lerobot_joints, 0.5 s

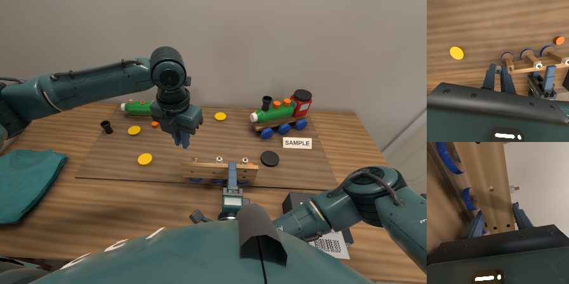R joints 59 5 -129 102 -34 -110 29, 403 16 61, 99 11 1, -1 0 100, 59. L joints 75 42 -78 110 80 -96 51, 428 156 140, 1 0 -100, -26 -97 0, 13. Torso joints 403. Base. Head 10 49. Camera 106 14 529, 65 12 -75, 18 -98 0
{"right_j1.pos": 59.3, "right_j2.pos": 5.3, "right_j3.pos": -128.8, "right_j4.pos": 102.1, "right_j5.pos": -33.7, "right_j6.pos": -110.1, "right_j7.pos": 29.2, "right_grip.pos": 54, "left_j1.pos": 75.1, "left_j2.pos": 42.0, "left_j3.pos": -77.5, "left_j4.pos": 109.9, "left_j5.pos": 79.6, "left_j6.pos": -95.5, "left_j7.pos": 51.1, "left_grip.pos": 12, "t1.pos": 403.5, "forward.pos": 0.0, "left.pos": 0.0, "turn_left.pos": 0.0, "pan.pos": 10.2, "tilt.pos": 48.7}

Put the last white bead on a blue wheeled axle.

{"right_j1.pos": 59.3, "right_j2.pos": 5.4, "right_j3.pos": -128.8, "right_j4.pos": 102.1, "right_j5.pos": -33.7, "right_j6.pos": -110.1, "right_j7.pos": 29.2, "right_grip.pos": 45, "left_j1.pos": 76.4, "left_j2.pos": 37.6, "left_j3.pos": -78.5, "left_j4.pos": 111.7, "left_j5.pos": 80.5, "left_j6.pos": -96.3, "left_j7.pos": 57.4, "left_grip.pos": 0, "t1.pos": 403.4, "forward.pos": -0.1, "left.pos": 0.3, "turn_left.pos": 0.0, "pan.pos": 10.1, "tilt.pos": 48.7}
